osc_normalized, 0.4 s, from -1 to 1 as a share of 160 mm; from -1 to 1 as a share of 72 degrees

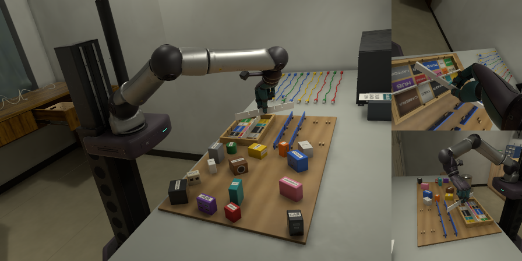R 530 241 885, 1 0 -100, -60 80 -1, 0, tips 15 41 125, 24 55 125, 6 55 125, -10 40 61, -20 38 57. Base. Camera 861 -785 1300, -49 77 -40, 87 47 -17

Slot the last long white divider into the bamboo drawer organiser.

[-0.307, -0.024, -0.024, 0.000, -0.001, 0.400, 1.00, 0.000, 0.000, 0.000, 0.000, 0.000, 0.000, 0.000, 0.000, 0.000, 0.000, 0.000, 0.000, 0.000, 0.000, 0.000, 0.000, 0.000, 0.000]
